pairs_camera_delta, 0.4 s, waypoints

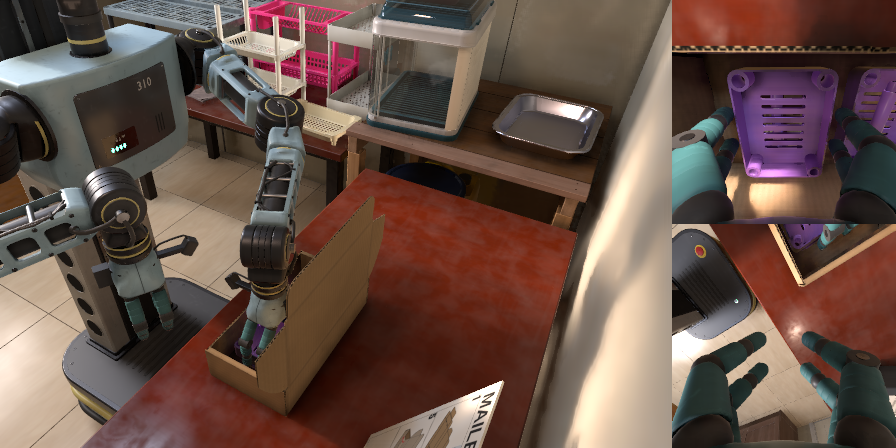R -288 144 753, -2 79 61, 51 54 -67, 34, tips 18 -25 131, 19 25 131, -19 25 131, -19 -25 131. L -109 211 870, -1 80 60, 50 -52 70, 98, tips 19 58 131, 19 -57 132, -19 -57 131, -19 57 132. Base. Camera 1352, 2 -79 -61

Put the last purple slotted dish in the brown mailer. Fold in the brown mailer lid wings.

R: index index_x=+0 index_y=+0 index_z=+0 middle middle_x=+0 middle_y=+0 middle_z=+0 ring ring_x=+0 ring_y=+0 ring_z=+0 | L: position x=-1 y=-86 z=-65 rotation rx=-0.1 ry=+0.0 rz=+0.0 grip=+13 thumb thumb_x=+0 thumb_y=+8 thumb_z=+0 index index_x=+0 index_y=-9 index_z=+0 middle middle_x=+0 middle_y=-9 middle_z=+0 ring ring_x=+0 ring_y=+9 ring_z=+0 | base forward=+0 left=+0 turn_left=+0.0
